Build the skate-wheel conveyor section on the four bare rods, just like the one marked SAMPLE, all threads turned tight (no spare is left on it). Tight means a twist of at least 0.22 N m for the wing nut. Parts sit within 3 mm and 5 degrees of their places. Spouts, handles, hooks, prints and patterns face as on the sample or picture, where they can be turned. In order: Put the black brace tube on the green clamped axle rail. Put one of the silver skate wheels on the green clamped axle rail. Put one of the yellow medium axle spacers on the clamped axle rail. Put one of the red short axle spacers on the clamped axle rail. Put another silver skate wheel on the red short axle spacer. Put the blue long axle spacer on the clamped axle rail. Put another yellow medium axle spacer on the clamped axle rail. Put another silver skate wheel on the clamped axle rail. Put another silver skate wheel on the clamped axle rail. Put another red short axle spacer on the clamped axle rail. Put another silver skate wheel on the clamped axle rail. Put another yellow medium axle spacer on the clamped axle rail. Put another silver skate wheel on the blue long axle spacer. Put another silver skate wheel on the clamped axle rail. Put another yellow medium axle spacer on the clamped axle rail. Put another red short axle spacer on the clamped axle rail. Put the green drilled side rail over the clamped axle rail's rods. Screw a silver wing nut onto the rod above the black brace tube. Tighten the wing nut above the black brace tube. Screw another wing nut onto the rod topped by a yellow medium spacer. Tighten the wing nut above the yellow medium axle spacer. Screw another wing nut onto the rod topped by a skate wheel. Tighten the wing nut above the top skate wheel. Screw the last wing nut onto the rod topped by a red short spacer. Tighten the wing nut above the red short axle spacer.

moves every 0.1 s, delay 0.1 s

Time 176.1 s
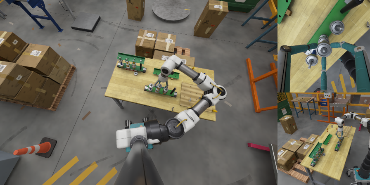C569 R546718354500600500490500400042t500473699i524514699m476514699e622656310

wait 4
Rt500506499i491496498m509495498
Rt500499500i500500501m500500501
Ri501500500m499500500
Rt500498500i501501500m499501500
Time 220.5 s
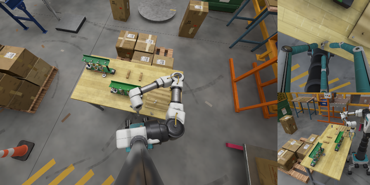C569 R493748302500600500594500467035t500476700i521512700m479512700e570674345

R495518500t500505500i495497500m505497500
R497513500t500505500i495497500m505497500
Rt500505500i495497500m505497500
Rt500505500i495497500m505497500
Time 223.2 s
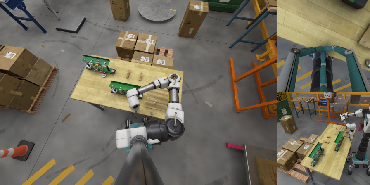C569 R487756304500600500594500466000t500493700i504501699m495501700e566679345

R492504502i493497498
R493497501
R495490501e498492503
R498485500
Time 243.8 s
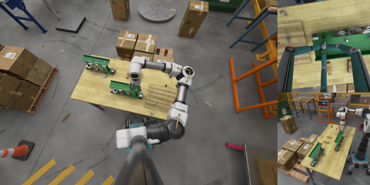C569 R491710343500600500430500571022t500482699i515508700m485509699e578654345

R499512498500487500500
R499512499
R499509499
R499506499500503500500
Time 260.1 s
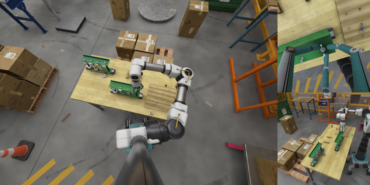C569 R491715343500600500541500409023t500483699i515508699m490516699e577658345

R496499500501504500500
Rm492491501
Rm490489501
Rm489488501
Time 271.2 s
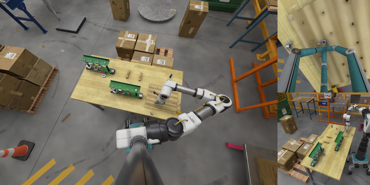C569 R547749321500600500592500539000t500496699i506504699m496504700e630662295

R497495500t500498499i500500499m501499498
R495492502t500487500i509506500m490505499
R491490504t500480500i515509500m483509499
R489492506t500483501m484509501
R490494505
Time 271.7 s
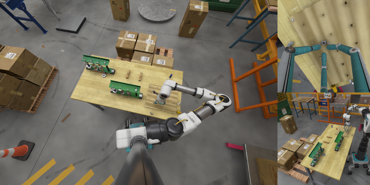C569 R546747321500600500592500539027t500479699i517510699m484510699e630662296

Rm497501500
hold
Rt500501500m500499500
hold
hold
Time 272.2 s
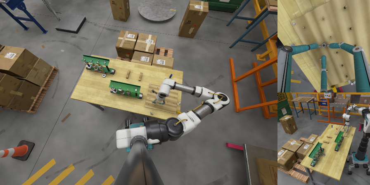C569 R544746323500600500592500539037t500476699i521513699m479512700e628663299

R499500499500497499500
R499500499501493499500
R499501499501485500500
R499501499500479500500
R499502499500473500500
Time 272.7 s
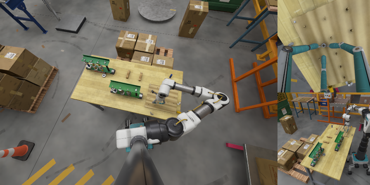C569 R544747323500600500588500547036t500476699i521513699m479512700e628663299

R499502499500468500500
R498502499500466500500
R498502499500465500500e501496498
R499502499500465499500
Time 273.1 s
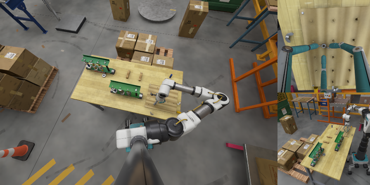C569 R544748323500600500568500574036t500476699i521513699m479512700e628663299

R499502500500464500500
R499502500500464500500
R499502499500465500500
R499503499500468500500
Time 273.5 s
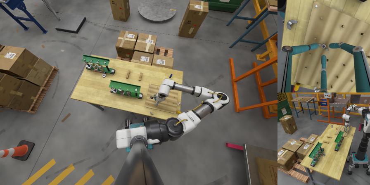C569 R544749323500600500535500594036t500476699i521513699m479512700e628663300

R498504499500473500500
R498510499500481500500
R499516499501489500500
R499518499
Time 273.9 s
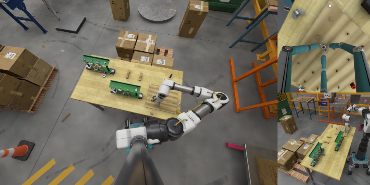C569 R544751323500600500508500600036t500476699i521513699m479512700e628663300

R499516499
R499510498
hold
hold
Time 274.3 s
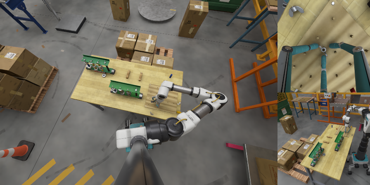C569 R544756323500600501505499600036t500476699i521513699m479512700e627665300

hold
R499500499t500506500i495497500m505497500
Rt500511500i491494500m510494500
Rt500503499i496497499m505497499
Rt500507498i490494497m511494497
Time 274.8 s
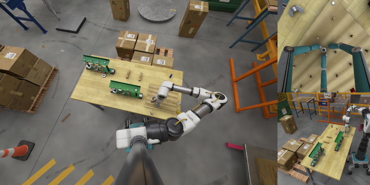C569 R544756323500600501505499600026t500482700i517510700m482510700e627665300

Rt500508497i489494496m511493496
Rt500509498m510494497
R499496499
R499491499
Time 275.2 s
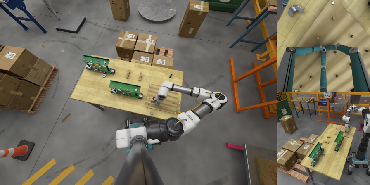C569 R544756323500600501505499600012t500487698i511506698m490505698e627665300

R496482500500503500500m507497498
R492474501500508500500
R483466503500519499500
R472461507500531500500e484494527
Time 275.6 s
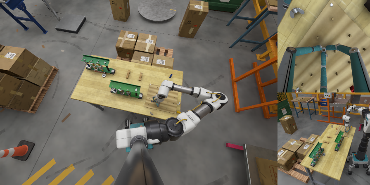C569 R543752323500600501508499600012t500487698i511507698m490505698e627664300

R463458509499542500500t500502500i495497499m503499499e476494538
R457457511500549500500
R455456511500553500500t500503499i495496498m504499498
R454456511500554500500t500504498i493495497m505498498
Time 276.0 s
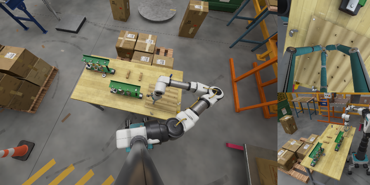C569 R534740326500600500544500590013t500487698i511507699m490505698e620662311

R454456511500554500500t500505498i492495497m507498498
R454456512500554500500m507497498e460486540
R454456511500554500500
R455455511500555500500
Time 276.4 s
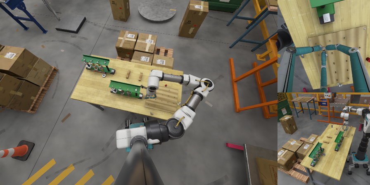C569 R520727330500600500586500551012t500487698i511506698m490505698e607660326

R455456511500555500500
R455458511500555500500
R454463511500554501500
R454470511501554501500
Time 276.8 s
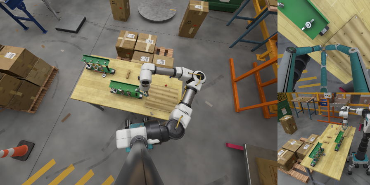C569 R506713334500600500600500495012t500487698i511506698m491505698e593654337

R454479512501554500500e460481518
R454487511500554500500e460484516
R454495512500554500500e461488514
R454503511500554500500e460497513
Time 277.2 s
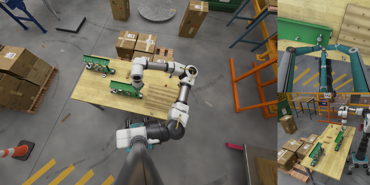C569 R493706338500600500581500441012t500487698i511506698m491505698e579649344

R456506512501553500500t500504499m505498498
R458511510501550500500t500502500i495496498m502499499
R464512508501543501500t500503500i494496498m503499499
R472511506501533501500i495497498
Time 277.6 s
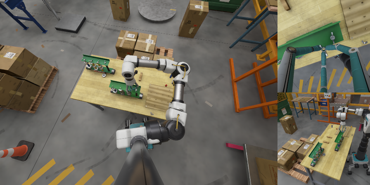C569 R481706341501600500542499409012t500487698i511506698m490505698e566646348

R481508504501522501500t500503499
R490505502500512500500
R495502500500506500500
R498500499
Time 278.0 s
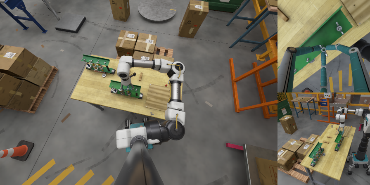C569 R473710344500600500508500400013t500487699i512507698m490505698e560647349

hold
hold
hold
R499501499
R499503499
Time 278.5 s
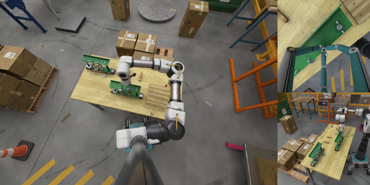C569 R472710344500600500505500400013t500487698i512507698m490505698e560648349

R499504499
R499505499
R499505499
R499505499
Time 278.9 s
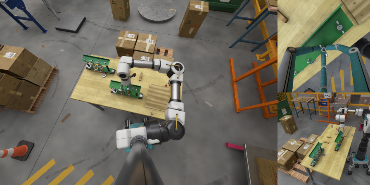C569 R472711344500600500505500400013t500487698i512507698m490505698e560648349

R499505499
R499505499
Ri494496498m503500500
hold
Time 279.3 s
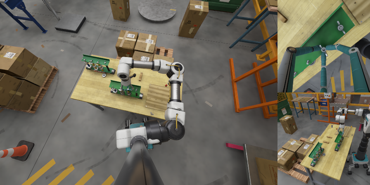C569 R472713344500600500505500400013t500487698i512507698m490505698e560649349

hold
R499499498
hold
hold
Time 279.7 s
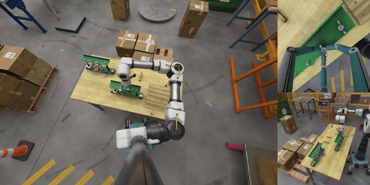C569 R472714344500600500505500400013t500487698i511507698m490506699e560650349

hold
R499500499t500502499i495497498m503499499
R499501498t500501500i498499500m501500500
R499500496t500499500i501500500m499500500
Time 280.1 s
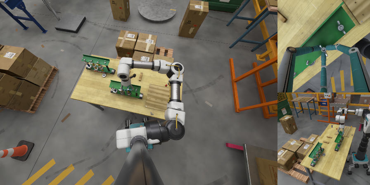C569 R472714344500600500505500400013t500487698i511507698m490506699e560650349

R499498493i501501500m499501500
R499496490t500498500i502501500m498502500
R501495489t500498500i503502500m498502500
R507495490t500496499i505503500m494505500
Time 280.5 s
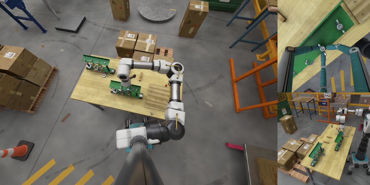C569 R472714343500600500505500400018t500483699i513507699m488506699e560650349

R514496490t500491499i510506500m488510500
R517497486t500491499i509505501m488511500
R516498481t500493500m493505501
R508499476500500500500m499500500
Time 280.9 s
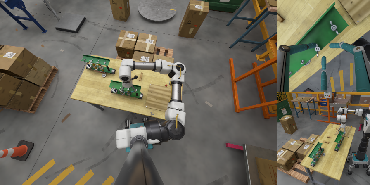C569 R476713339500600500505500400046t500468699i523513699m474516699e563649349

R498500474t500501500m502498500
R487500477t500504500
R479500483t500506499
R474499492t500508499
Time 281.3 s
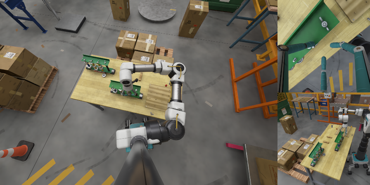C569 R475713332500600500505500400049t500464700i524514700m475514699e562649349

R473499502t500508499
R477499512t500506500
R483499520
R494499524t500499501
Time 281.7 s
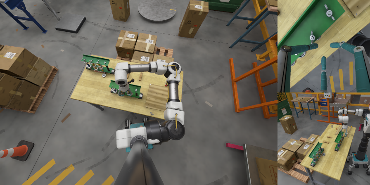C569 R468713333500600500505500400041t500476699i524514700m475514699e555649350

R504499523t500496501
R514500519t500494501
R521500512t500493501
R524500502t500494501
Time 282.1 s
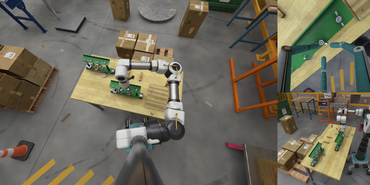C569 R470713340500600500505500400042t500475699i524514700m475514699e556649350

R524499492t500495501
R519499483t500496501
R511499477t500499500
R500500474
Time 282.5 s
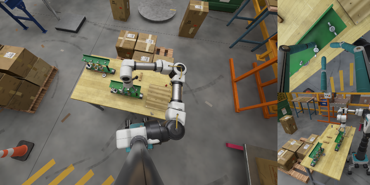C569 R477713339500600500505500400047t500466701i524514700m475514699e564650349

R491500475t500504499
R482500480t500506499
R476499487t500508499
R473499498t500508499
